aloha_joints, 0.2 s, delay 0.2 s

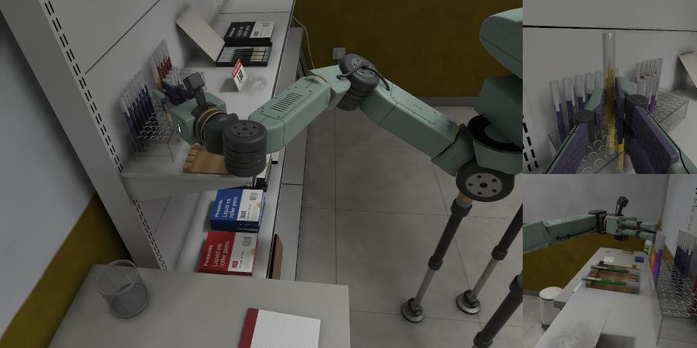R joints 37 119 -87 82 -154 106 84, 890 -129 370, 53 -85 0, -85 -53 -1, 10. Torso joints 590. Base. Camera 786 532 728, -8 -73 -68, -98 17 -7
[0.652, 2.070, -1.511, 1.440, -2.683, 1.843, 1.459, 0.09, 0.590, 0.000, 0.000, 0.000]

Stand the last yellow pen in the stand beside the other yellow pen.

[0.657, 2.058, -1.518, 1.457, -2.689, 1.852, 1.476, 0.06, 0.590, 0.000, 0.000, 0.000]
